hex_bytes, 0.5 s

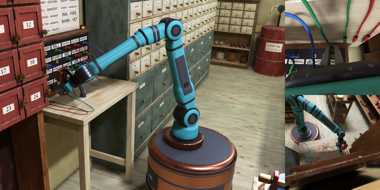R -430 621 1583, -67 64 39, -36 18 -91, 12. Camera 678, 1 36 93, 100 -4 0

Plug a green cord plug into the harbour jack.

6F57C98C58D6811752FFF
